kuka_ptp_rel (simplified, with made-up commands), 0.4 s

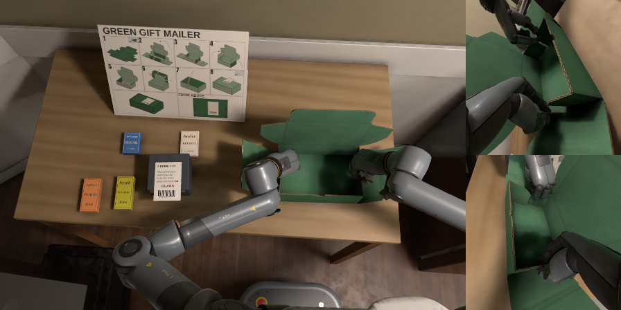R joints 35 63 -54 122 58 -61 15, 488 -138 58, -15 -14 -98, 65 73 -20, 0, tips 17 41 123, 24 52 123, 6 45 64, -14 43 56. L joints 30 56 -59 121 30 -49 -2, 526 96 47, 37 19 -91, -37 93 4, 0, tips 15 -35 122, 23 -46 123, 6 -45 63, -14 -43 56. Torso joints 661. Base. Camera 124 204 1213, 35 2 -94, 3 -100 -2

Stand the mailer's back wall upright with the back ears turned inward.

R: PTP_REL {A1 1.85, A2 -1.60, A3 -0.06, A4 -3.28, A5 5.36, A6 -2.23, A7 -2.19}
L: PTP_REL {A1 0.06, A2 -0.05, A3 -0.02, A4 -0.11, A5 0.08, A6 0.01, A7 -0.05}
